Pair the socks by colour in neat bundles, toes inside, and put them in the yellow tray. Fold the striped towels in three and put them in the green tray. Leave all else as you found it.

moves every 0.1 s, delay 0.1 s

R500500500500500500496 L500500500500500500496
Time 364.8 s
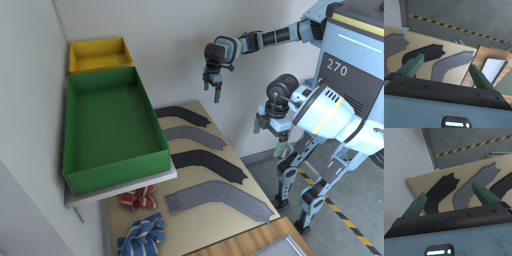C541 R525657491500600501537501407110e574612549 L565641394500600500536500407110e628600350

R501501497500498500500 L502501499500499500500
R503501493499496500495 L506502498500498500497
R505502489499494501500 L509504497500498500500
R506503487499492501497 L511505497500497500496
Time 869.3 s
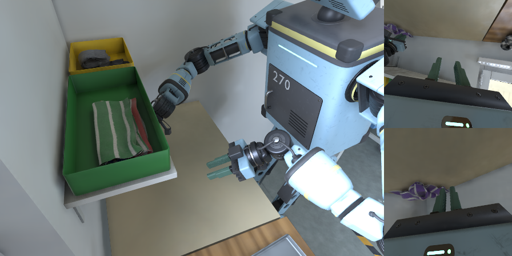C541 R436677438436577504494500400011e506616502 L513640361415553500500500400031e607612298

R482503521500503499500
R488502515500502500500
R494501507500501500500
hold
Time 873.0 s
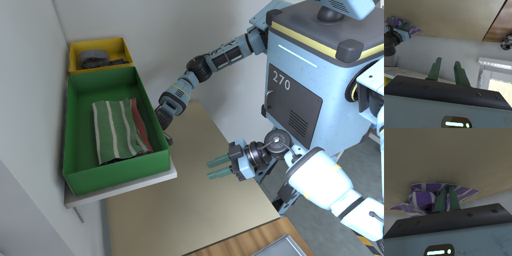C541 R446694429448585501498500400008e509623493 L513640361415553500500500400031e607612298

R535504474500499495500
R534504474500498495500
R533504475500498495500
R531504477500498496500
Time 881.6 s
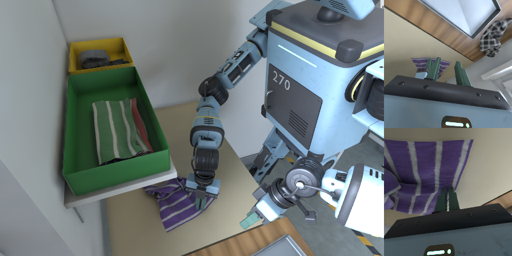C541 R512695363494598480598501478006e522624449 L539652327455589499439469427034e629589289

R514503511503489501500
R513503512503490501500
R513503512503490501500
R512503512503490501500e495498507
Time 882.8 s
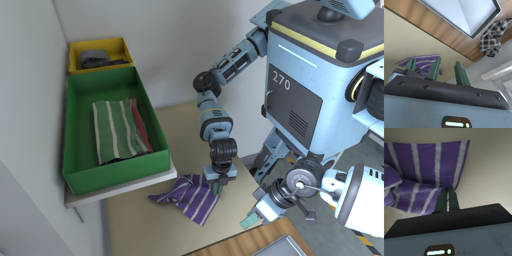C541 R529695381497599489595506531006e516624461 L539652328455589499439469427034e629589289

R518503521504485500500
R518503521504487500500
R519503520504488500500
R519503519503489499500
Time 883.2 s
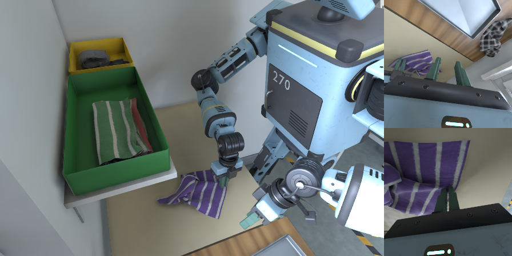C541 R537695390498600494587505550006e515624465 L539652327455589499439469427034e629588289

R518503518503490499500
R518503517502491499500e498499505
R517503516502492499500
R516503515502493499500
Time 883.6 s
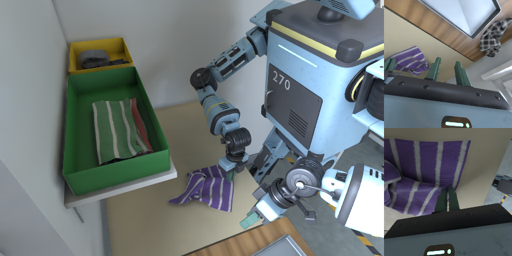C541 R544695397500600496579502561006e513624467 L539652327455589499439469427034e629588289

R515503514502494499500
R514503513501495499500
R509503509
hold
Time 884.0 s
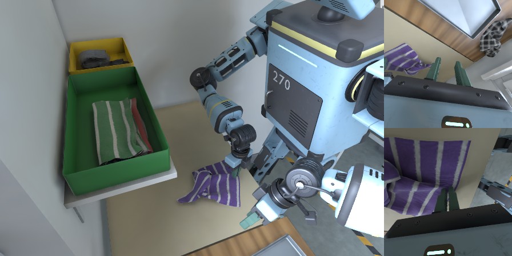C541 R549695401501600497575501567006e513625469 L539652328455589499439469427034e629588289

R501503502501500500500
hold
L500501501500501499500
R501499502 L499504506499504498500
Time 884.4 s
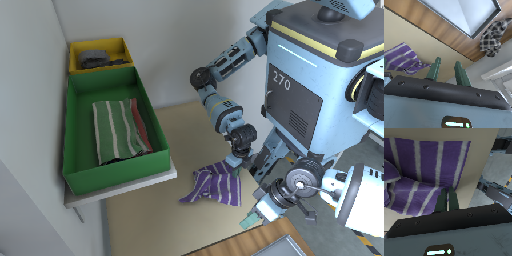C541 R549695401501600498574501567006e513625469 L539652328456590499439469427034e629589289

R500495502500501500503 L498507511498507497500
R499491501 L497509513499509497500
R499490501 L497510514499509497500
R499490501499501499500 L497512516498511496500e480502502
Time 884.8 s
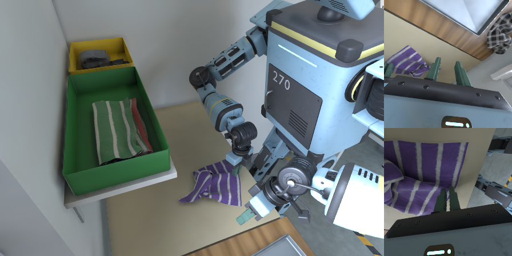C541 R549692402501600498575501566008e512623469 L537656333460592503429471436034e623591290

R499490501499502499504 L497513518498512495500
R499490501 L496512519498513494500
R498491500500502500500 L497513519498513494500
R496493501499503500500 L497513518498512495500
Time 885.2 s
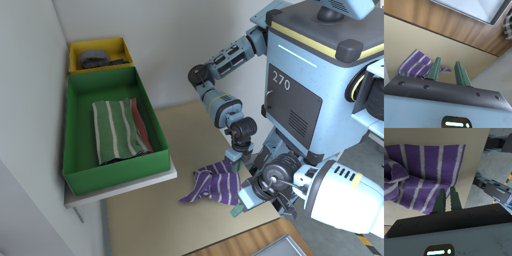C541 R548688402501600497577501564012e511622471 L535661341469595507416475452034e613592291

R494494503499503499504 L497512517498512495500
R493495504500503499500 L497511517498512496500
R493495503500503500500 L497511517499511496500
R490495504499503500500 L497511517500511495500
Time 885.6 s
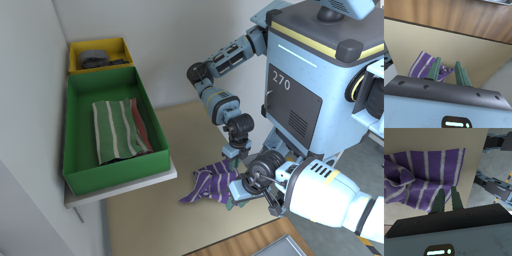C541 R545685403502600496580501560016e510621473 L534667349477597509407481469034e604595294

R487495505499504499504 L497510515500510496500
R486496506499505499500 L497509515500510496500
R486496506499505499503 L497509516501510496500
R485496506499504499500 L497509515501510496500
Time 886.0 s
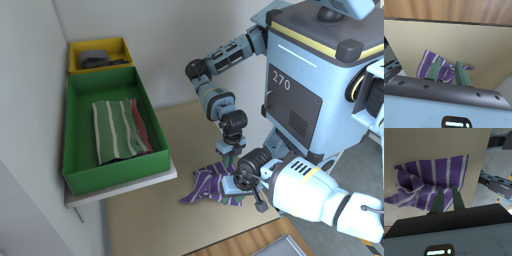C541 R539683405503600494584501555023e508619479 L532671356485598513402487484034e596598297

R484497506499504499500 L498509515501510496500
R484497506499505499500 L497508515500510496500
R483496507499506499506 L497509516500511496500
R479496508499506499500 L497511519501513496500e479503514
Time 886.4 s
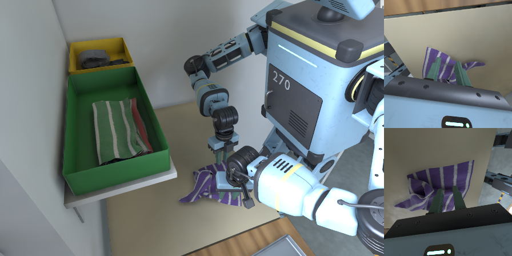C541 R532682408504600492588500548029e506617485 L531675363493599515400493500034e588600302

R476496509498507499505 L496512521501514495500
R479496508499506500500 L496509517501511496500
R486498506499504500500 L498506511500507497500
R494499502 L500503505500504498500
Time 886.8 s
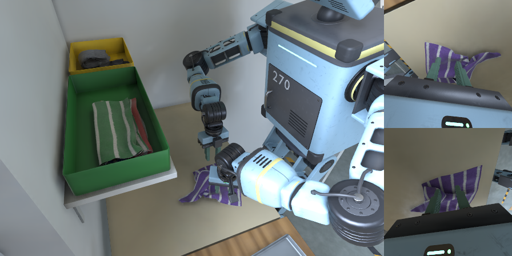C541 R523680411504599490591500540034e505615491 L529679370502599517401499517034e580602308

hold
R500500500
hold
R500501499501500500500 L500501500
R502509497502501500500e500501492 L503509501497503501500
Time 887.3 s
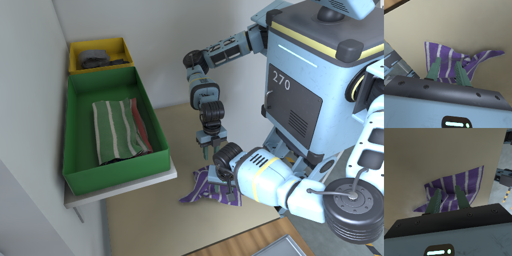C541 R522680411504599490592500540034e505615491 L529679371503599517402500518034e579602308

R504518496503502501500 L506518501494506502497
R504522495504502502500 L507522502493507502500
R503523496505502501500 L505522501494506502500
R502521497504501501500 L503520501
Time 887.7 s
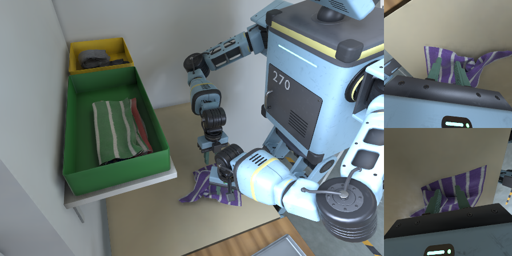C541 R524688409502600495593500538034e507619485 L532687372502600508403500526031e577606311

R501519499503500501500 L501517500499501500500
R500515499502500501500 L500513500
R500511499 L500509500
R501506500 L500505500
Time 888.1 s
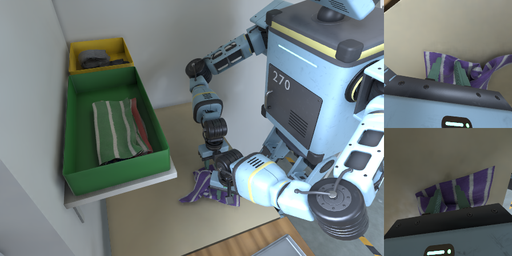C541 R524695409501600499593500537034e509622482 L532694372502600506404500528031e577609313

R501503501501500500500 L501504499
L504503498500496500500
L508503496499492499500
L513503493498487499500
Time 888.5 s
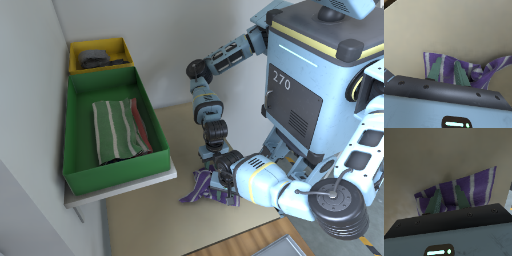C541 R524696409500600500593500537034e509622482 L533694371500600506403499524032e578609312

L517503490498483499500
L518503490498481499500
L517503492498481499500e511501492
L516503495498482499500
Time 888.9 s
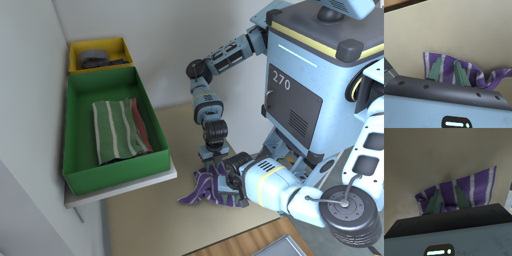C541 R524696409500600500593500537034e509622482 L539694368499600504400499500032e584610308

L515503496498483499500
L515502498498483498500
L514502498498483498500
L511502499499487499500
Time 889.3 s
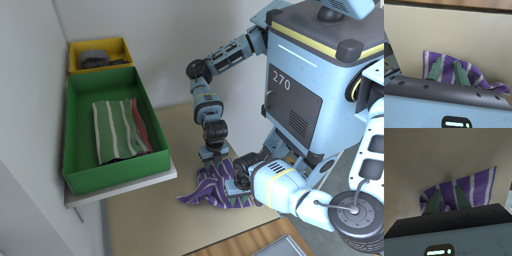C541 R524696409500600500593500537034e509622482 L545694367499600501403499474031e587612307

L508502499499491499500
L505502500499495499500
hold
hold
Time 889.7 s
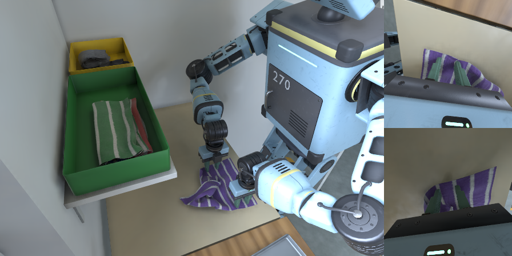C541 R524696409500600500593500537034e509622482 L547694367499600499407498464032e588612306

L501502499
hold
L501501499
L501495499
L500489499500499500503
L498486499
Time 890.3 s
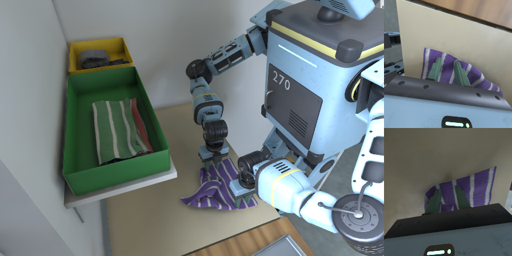C541 R524696409500600500593500537034e509622482 L548692367499600499407499463034e589611306

L497488498
L490493495
L484497493
L481499493
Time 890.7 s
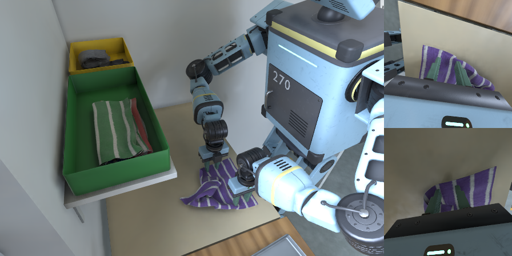C541 R524696409500600500593500537034e509622482 L544688365499600499407498463034e588609305

L482500494500500501500
L489500496
hold
hold
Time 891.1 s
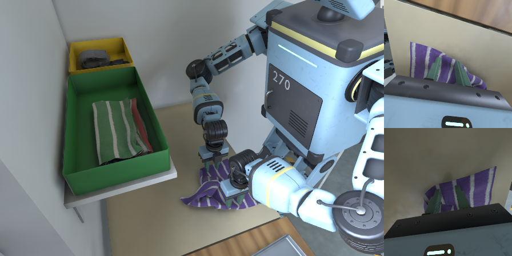C541 R524696409500600500593500537034e509622482 L539688363498600499407498463034e586609306

hold
L497504504
L494508507
L494509508
L497509508e492503507
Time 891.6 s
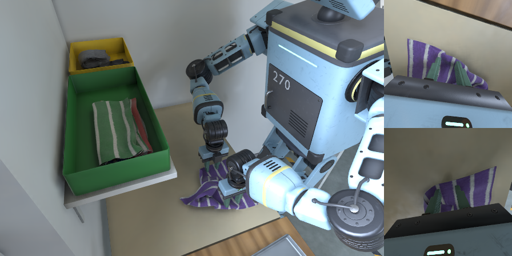C541 R524696409500600500593500537034e509622482 L537691365498600499407498463034e584611308

L498510507
L497509506
L498507504500500500497
L499505503
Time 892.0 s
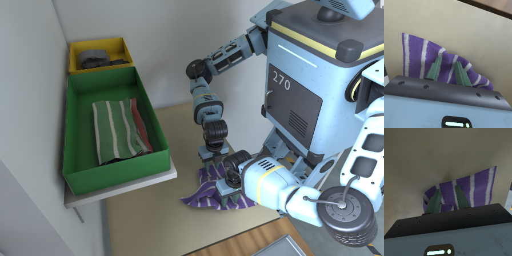C541 R524696409500600500593500537034e509622482 L536694368498600499407498463032e582612311

hold
L501504501
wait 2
L501504500500500499503
hold
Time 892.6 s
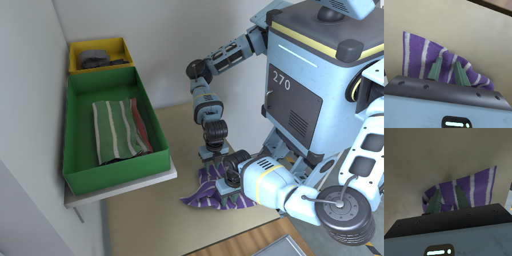C541 R524696409500600500593500537034e509622482 L536694368498600498407497463034e581612311

hold
L501504500501500500500
R500503500500500500494 L501504500500500501494
hold
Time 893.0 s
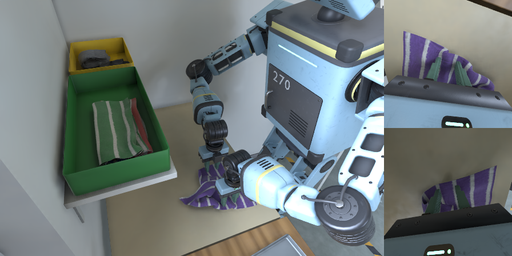C541 R524696409500600500593500537032e509622481 L536694369497600498407497463030e581612311

R500503501
hold
R500503501500501500495 L500504500500500500495
hold
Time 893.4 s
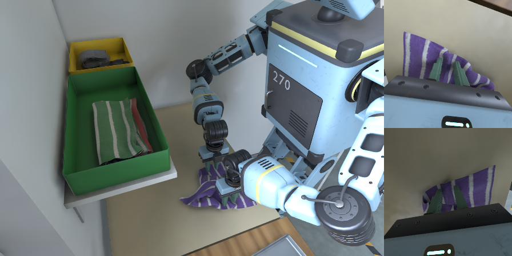C541 R524696409500600500593500537024e509622481 L536694369497600498407496463024e581612311

hold
R499503501500500500495 L501504499500500500495
hold
R499503501500500500495 L501504499501500500495
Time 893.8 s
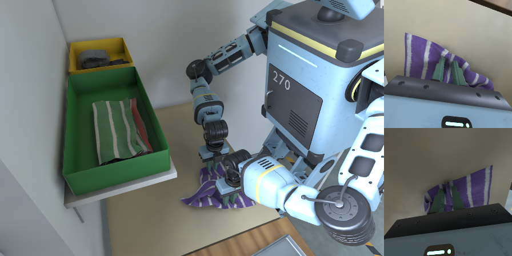C541 R524696409500600500593500537019e509622481 L536694369497600498407496463019e581612311

hold
R500503501500500500496 L501504500500500499495
hold
R499503501500500499497
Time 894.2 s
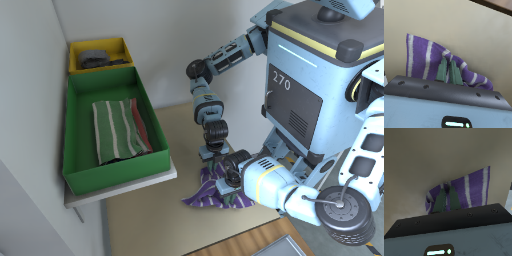C541 R524696409500600500593500537010e509622482 L535694369497600498407496463009e581612311

R499503501500500499495
R499503501500500500505
R500503501
hold
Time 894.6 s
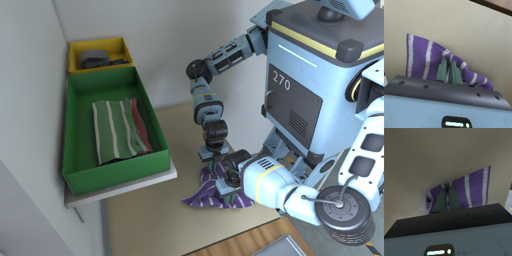C541 R524696409500600500593500537010e509622482 L535694369497600498407496463009e581612311

hold
R500503501500500500497 L501504500500501500497
hold
hold
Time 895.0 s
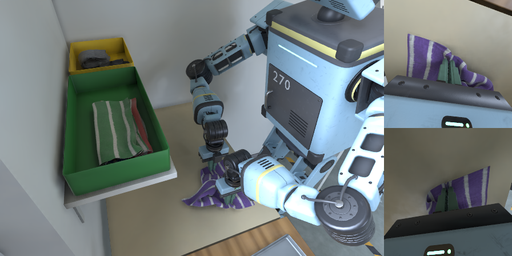C541 R524696409500600500593500537004e509622482 L536694369496600498407496463004e581612311

L501504499501500499504
R500503501500500500495 L501504499501500499495
hold
L501504499500500500500
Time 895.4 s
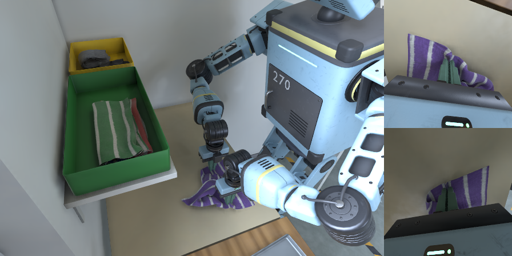C541 R524696409500600500593500537002e509622482 L536694369497600498407497463002e581612311

hold
hold
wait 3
R498497500 L500498499500500500500
R496490500499500502500 L499491499499500501500
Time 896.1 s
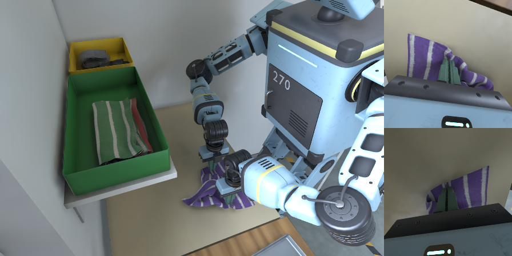C541 R524695409500600500593500537002e509622482 L536694369497600498407496463002e582612311

R494482499498500504500 L497483499499500503500
R493478499498500505500 L497478498499500504500
R492475498498500506500 L496475498498500505500
R491473497498500506500e492484500 L495473499498500505500
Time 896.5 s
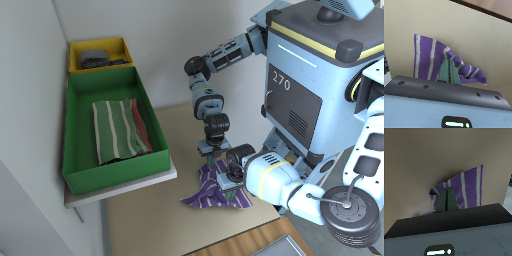C541 R521686408492600496592508537002e506617483 L534684368490599496407490463002e582608308

R490473497498500506500 L494473498498500505500
R490473498498500507500 L493473498498500505500
R489473498498500507500 L492472499498500506500
R487472498497500508500 L491472498497500507500e497485497
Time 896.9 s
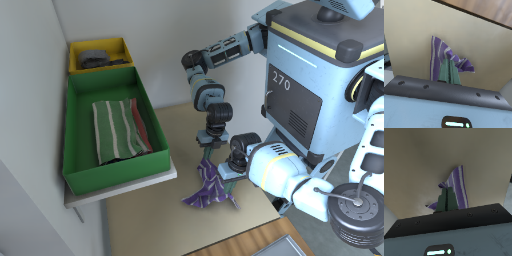C541 R516673407482598493591519537002e503611483 L531672367482598493409481464002e582603306

R486471498497500509500 L487472498497500508500e496484498
R484470499497500509500 L484471498497500509500e495486499
R483470499497501510500 L483470498496500510500e495487500
R483470499496501510500 L482469499496500510500e494486501
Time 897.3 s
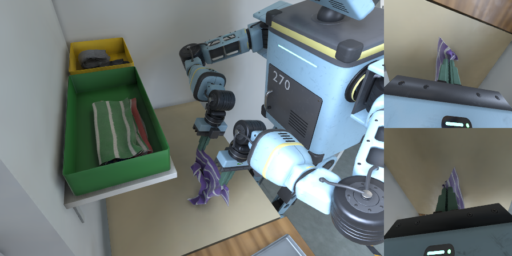C541 R509660406469594488588533535002e500604485 L525659366469594487412467465002e580596306

R483467498496500510500 L482467499496500511500
R484468500497500510500 L483469499496500511500
R486467500497500510500 L484468500496500510500
R487467500497500510500 L486467500496500509500
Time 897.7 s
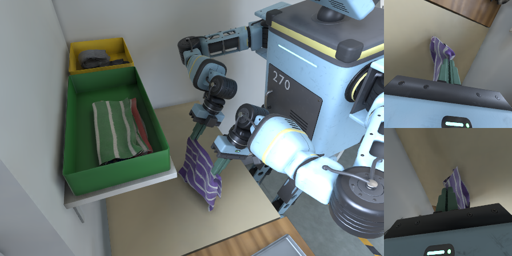C541 R502645405455588482581548532002e498596486 L517644366455587482419451468002e577590306

R488465500496500509500 L488466500497500509500
R489463501496500509500 L489464501497500510500
R490460501497500510500e497477503 L489460501496500510500e495479502
R490458501497500511500e497475502 L489457501496500510500e495476503
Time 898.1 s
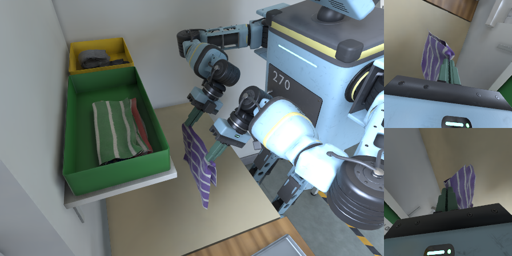C541 R497629405443579477573561529002e497588488 L512627366443579477427438471002e575583307

R491457502496500510500 L490457501496500510500
R492459502497500509500 L491460501496500509500
R492463501497500508500 L492463501497500508500
R494469501497500507500 L493468501498500507500
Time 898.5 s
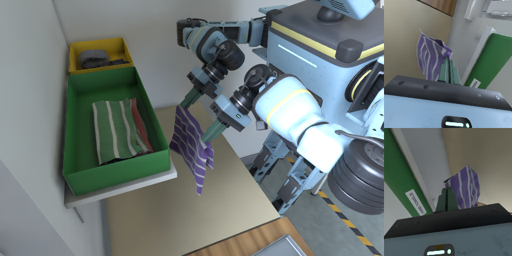C541 R493610406433569473564572526002e497579489 L508609366433569473436427475002e574574308

R496477501498500506500 L495478501498500505500
R497485500499500504500 L497485500498500504500
R498493500 L499493500
hold
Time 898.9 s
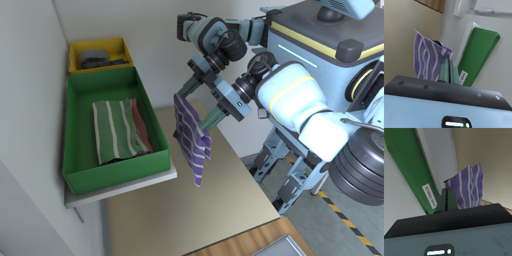C541 R492603406429564471560576524002e497575490 L507601366429564471440423477002e573571309

hold
R500500500
hold
hold
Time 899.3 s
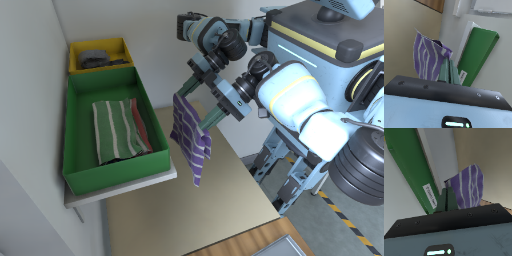C541 R492603406429564472560576524002e497575490 L507602366429564471440423477002e573571309

hold
hold
hold
hold
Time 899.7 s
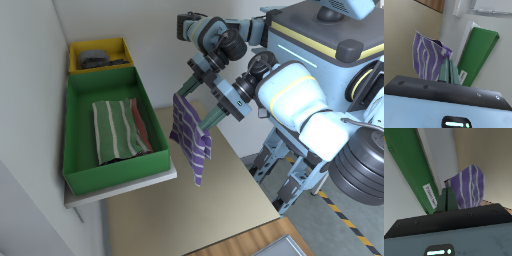C541 R492603406429564472560576524002e497575490 L507602366429564471440423477002e573571309

hold
hold
hold
hold
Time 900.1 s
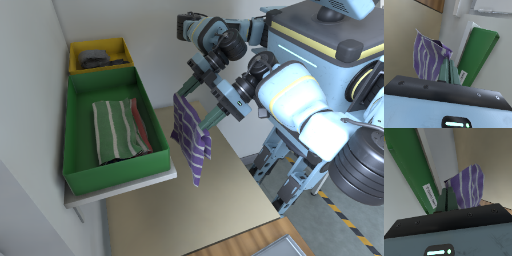C541 R492603406429565472560576524002e497575490 L507602366429564471440423477002e573571309

hold
hold
hold
hold
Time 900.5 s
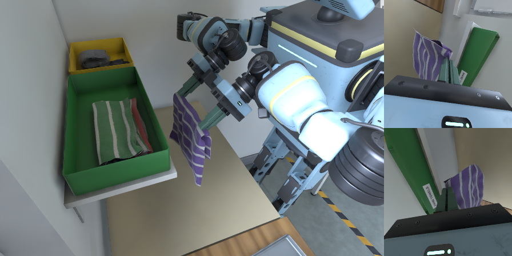C541 R492603406429565472560576524002e497575490 L507602366429564471440423477002e573571309

hold
hold
hold
hold
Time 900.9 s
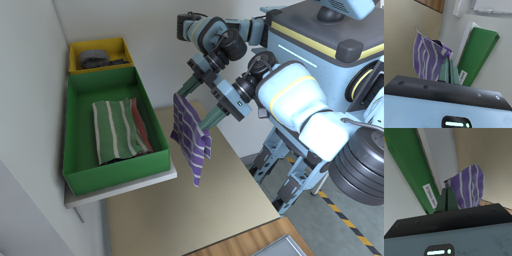C541 R492603406429565472560576524002e497575490 L507602366429564471440423477002e573571309

hold
R499490500499500502500 L499490500499500502500
R498480500498500504500 L497480500499500504500
R497471500498500506500 L496471500498500506500e502483502
